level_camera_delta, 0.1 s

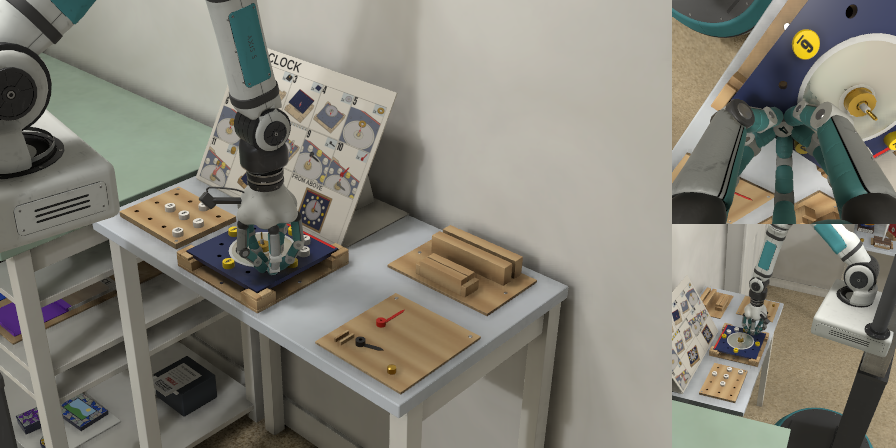R -123 871 1404, 0 100 0, 84 0 54, 15, tips 0 -15 146, 14 -5 146, 9 12 145, -9 13 145, -15 -5 145. Base. Camera 923, -1 49 87, 100 1 0

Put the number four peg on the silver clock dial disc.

R499501502500500500485t500511494i485505492m491488491r510487491l515505492 B500500500
